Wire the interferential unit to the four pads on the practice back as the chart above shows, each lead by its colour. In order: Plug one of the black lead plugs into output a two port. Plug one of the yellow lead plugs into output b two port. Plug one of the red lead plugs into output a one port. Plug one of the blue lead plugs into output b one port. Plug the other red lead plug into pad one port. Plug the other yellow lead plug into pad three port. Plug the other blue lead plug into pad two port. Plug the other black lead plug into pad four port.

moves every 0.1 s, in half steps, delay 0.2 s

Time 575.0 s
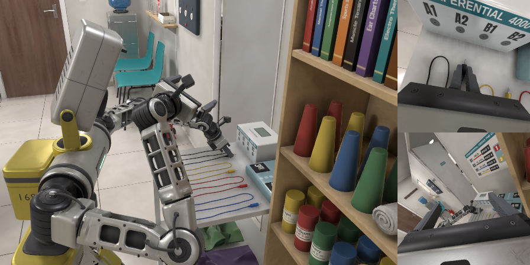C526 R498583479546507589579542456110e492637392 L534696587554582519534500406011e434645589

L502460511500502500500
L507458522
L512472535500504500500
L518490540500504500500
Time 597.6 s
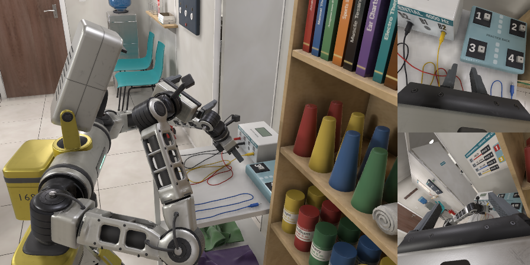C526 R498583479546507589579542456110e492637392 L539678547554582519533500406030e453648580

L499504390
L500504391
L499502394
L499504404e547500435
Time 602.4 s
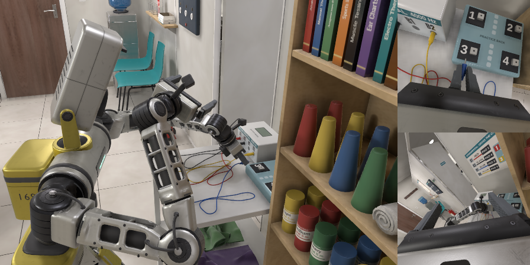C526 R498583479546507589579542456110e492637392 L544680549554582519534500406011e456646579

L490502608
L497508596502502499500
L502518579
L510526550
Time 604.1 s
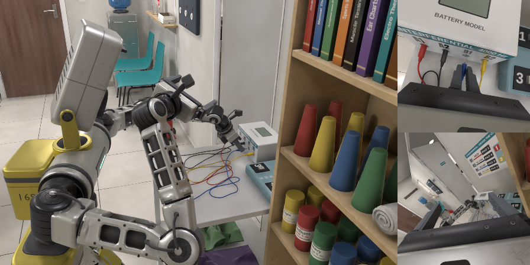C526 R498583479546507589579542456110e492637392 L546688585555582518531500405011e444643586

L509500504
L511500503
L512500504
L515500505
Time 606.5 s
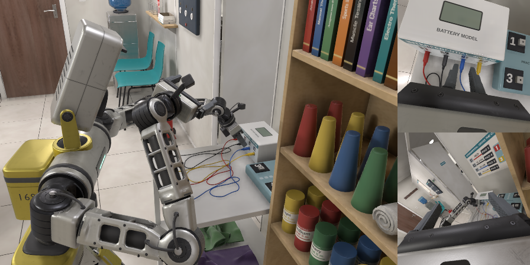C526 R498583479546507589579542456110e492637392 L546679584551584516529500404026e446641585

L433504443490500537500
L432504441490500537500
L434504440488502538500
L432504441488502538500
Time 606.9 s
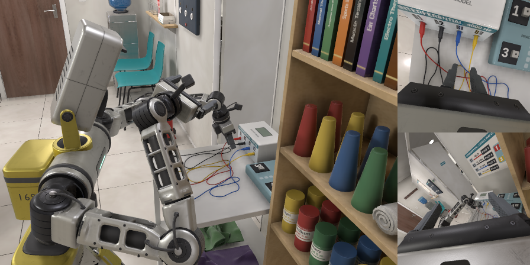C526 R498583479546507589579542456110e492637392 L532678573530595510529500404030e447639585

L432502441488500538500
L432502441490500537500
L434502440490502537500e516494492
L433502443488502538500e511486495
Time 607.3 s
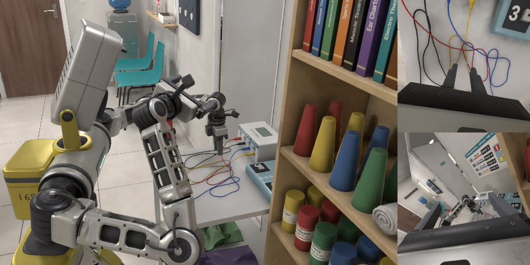C526 R498583479546507589579542456110e492637392 L518678560504600502528500404030e449639584

L433498443488500538500e511482495
L432498441490500537500e511482495
L434498440490502537500e511482495
L433498443488502538500e513480494
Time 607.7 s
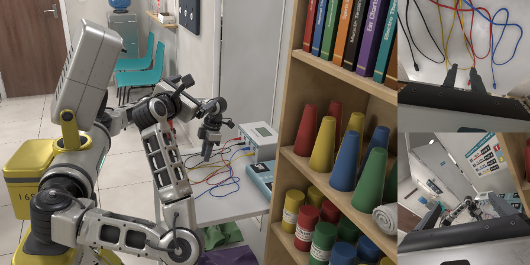C526 R498583479546507589579542456110e492636392 L503678548478597494527500404030e452637583

L434500444489500535500e510482496
L438508450492500529500e505496497
L443516458494500520500
L456522471496500512500
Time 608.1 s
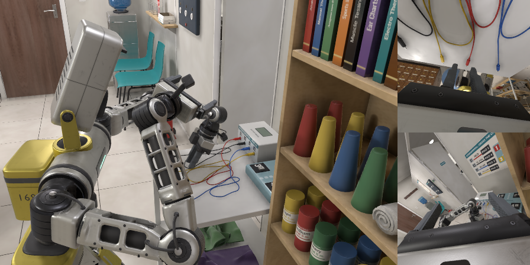C526 R498583479546507589579542456110e492637392 L489678536453587488526500404030e454633582

L469524484
L480518491
L488512496
L493506497
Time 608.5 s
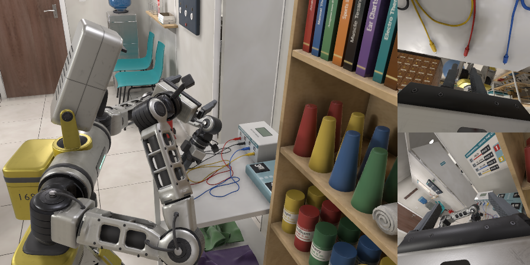C526 R498583479546507589579542456110e492637392 L479682529445582485526500403030e453635582

L497502499
hold
hold
hold
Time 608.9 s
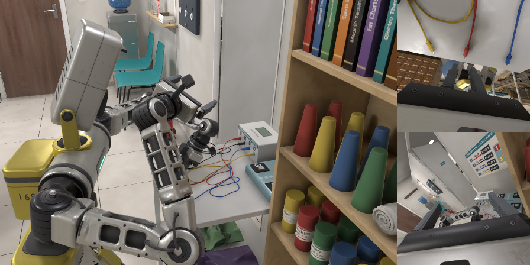C526 R498583479546507589579542456110e492637392 L478684528445582485526500404030e452635583

L500516500
L498532501500498500500
L498544501
L498546501500498500500
L500540500
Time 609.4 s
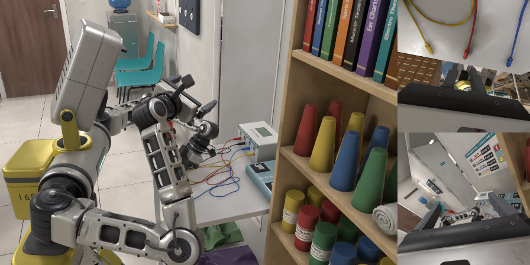C526 R498583479546507589579542456110e492637392 L477687528445582485527500404030e452636583

L500528500
L500516500
L500508500
hold
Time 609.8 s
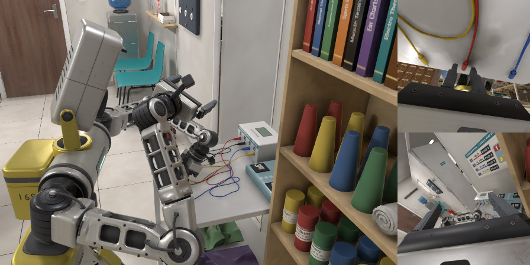C526 R498583479546507589579542456110e492637392 L477695529445582484528500404030e452639582

hold
L500500500500500500470
hold
hold
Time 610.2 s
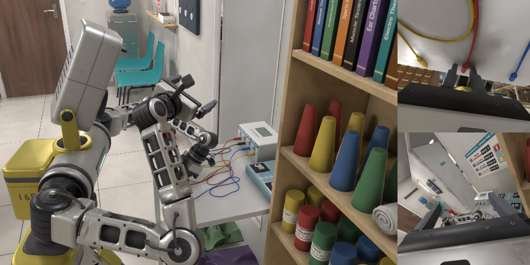C526 R498583479546507589579542456110e492637392 L477696529445582484528500404030e452640582

hold
hold
hold
L504484500501500494500
L511468503503500489500
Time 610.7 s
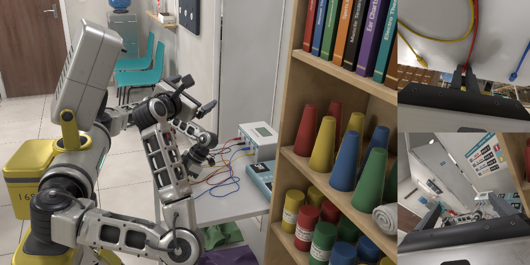C526 R498583479546507589579542456110e492637392 L477696529445582484528500404010e452640582

L523448507503500482500
L536438508506500475500
L558446513508502471500
L577464518509502466500
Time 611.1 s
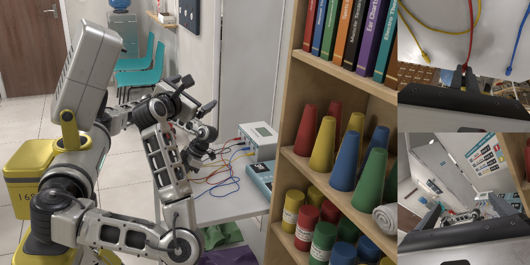C526 R498583479546507589579542456110e492637392 L480690529451586485528499404010e451637583

L591480521510502463500e515478493
L598490524509502461500
L602492523509502461500
L602494523509502461500
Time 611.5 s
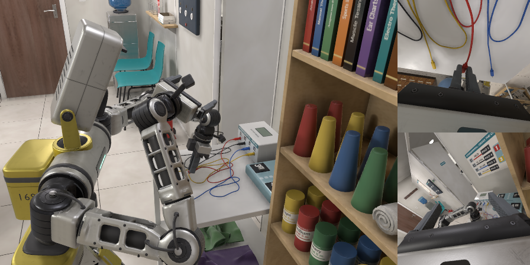C526 R498583479546507589579542456110e492637392 L495681533474596492526499404010e453632582

L602492523509500461500
L602492523509500461500
L602490523509502461500
L602490523509502461500
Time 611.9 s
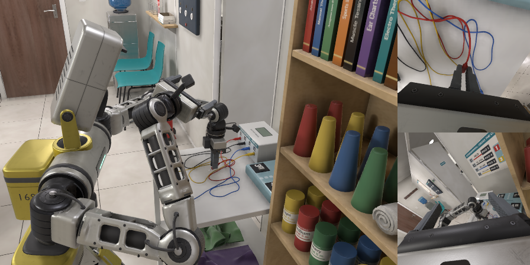C526 R498583479546507589579542456110e492637392 L517680538501600499525498403010e457631580

L602490523510502460500
L601490522510502460500
L599490523509502461500
L599488523509502461500e516504485
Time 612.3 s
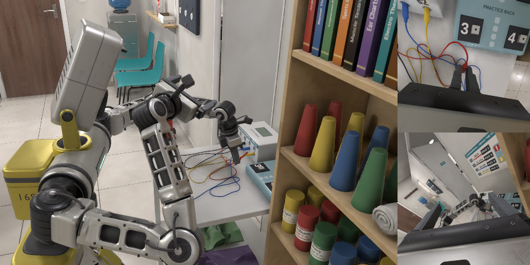C526 R498583479546507589579542456110e492637392 L539677543528596505523498403010e461631577

L600488524509500461500e523502481
L599488523509500461500
L599488523509502461500
L595486520509502461500
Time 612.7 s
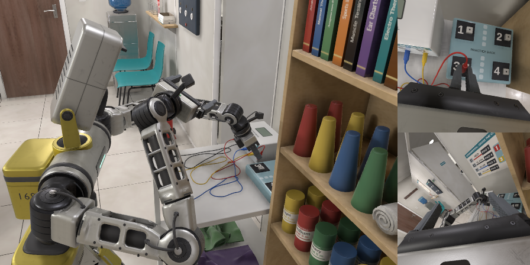C526 R498583479546507589579542456110e492637392 L560674548553584511522499402010e466632573

L585492519509502466500
L573498515508502471500
L551510510503500479500
L529524505501500487500
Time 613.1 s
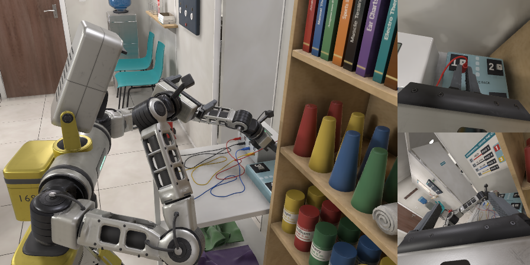C526 R498583479546507589579542456110e492637392 L580672553573566516521500402010e471635567

L511524503
L503520501
L500510500
L500506500
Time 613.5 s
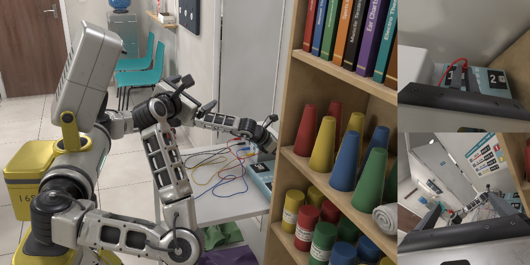C526 R498583479546507589579542456110e492637392 L588675555580558517520500402010e474639563

hold
hold
hold
L500500500502500499500
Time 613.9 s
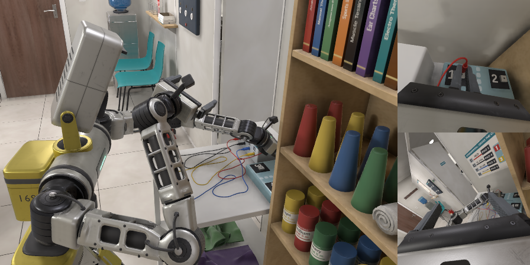C526 R498583479546507589579542456110e492637392 L588676555580558517520500402010e474639563

L500502500
L500508500
L500512500
L500512500
L500510500
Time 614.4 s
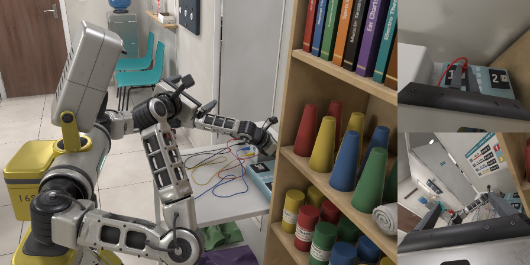C526 R498583479546507589579542456110e492637392 L588677555580558517520500402010e474640563

L500510500
L500512500
L498514501
L498518501
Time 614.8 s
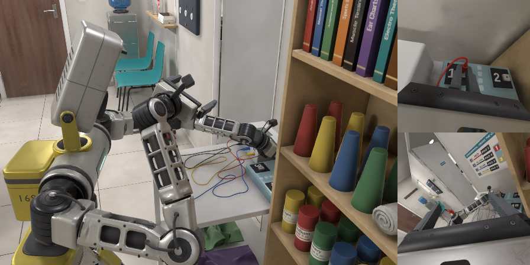C526 R498583479546507589579542456110e492637392 L588679555580557517520500402010e474641563

L498520501
L500522500
L498524501
L498526501
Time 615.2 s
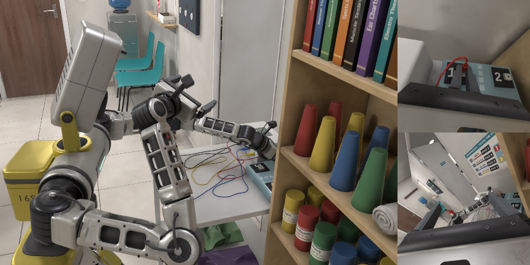C526 R498583479546507589579542456110e492637392 L588681555581556517520500402010e474642563

L498530501
L500534500499500506500
L500536500
L498532501
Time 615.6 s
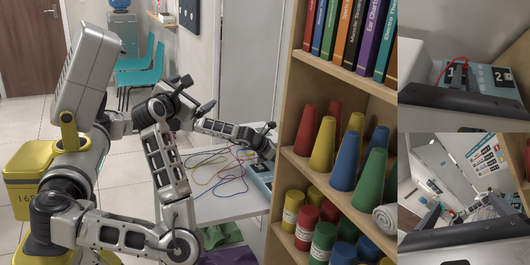C526 R498583479546507589579542456110e492637392 L588682555581555517520500402010e474642563

hold
hold
L498518501
L498506501500500507516
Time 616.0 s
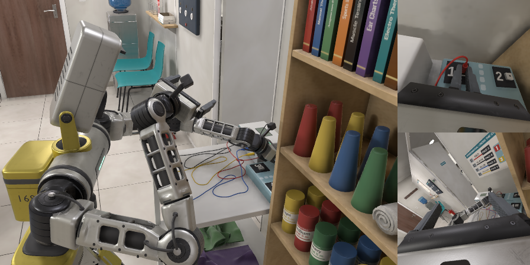C526 R498583479546507589579542456110e492637392 L588682555582555517520500402010e474643563

L498502501
hold
hold
L498498497
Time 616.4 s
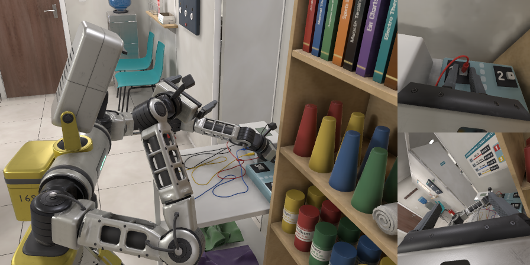C526 R499583479546507589579542456110e492637392 L588683555580557517520500402026e474643563

L486488497
L472476496e479484527
L451464493499500503500e469476541
L434460489497498507500e463470547
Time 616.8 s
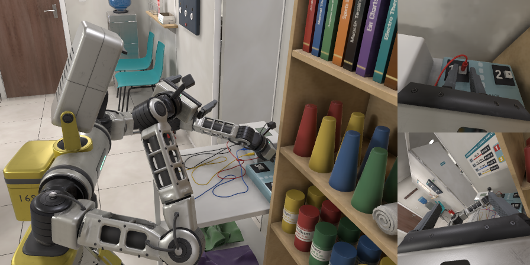C526 R499583479546507589579542456110e492637392 L585681554580557517520500402026e473642564

L416472494493498519500e459472547
L405484499490498530504
L406498500490496537500
L411508502490496540500
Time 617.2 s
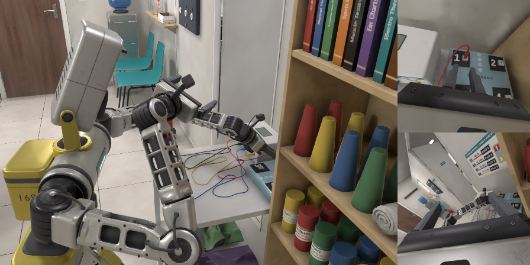C526 R498583479546507589579542456110e492637392 L570674553574565516521499402026e465636573

L414510502487496539500
L412510503487496539500
L412510503487496539500
L412508503488496541500
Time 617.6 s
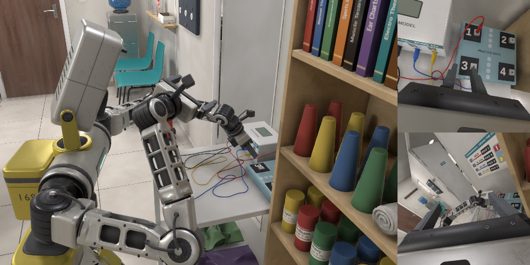C526 R498583479546507589579542456110e492637392 L551675553554584511525497403030e458633579

L411508502488496541500
L411506502488496538500
L411506502488496538500
L411504502487498539500
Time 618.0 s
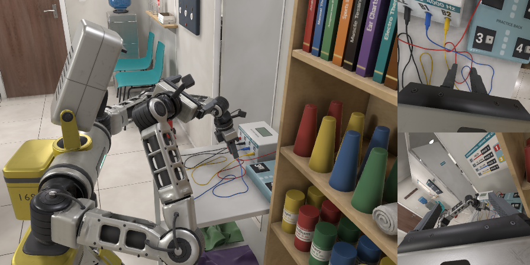C526 R498583479546507589579542456110e492637392 L532677553528596505529496404030e453631583

L411504502487496539500
L409504503488496541500e479494511
L411504502488496541500
L411502502487496539500
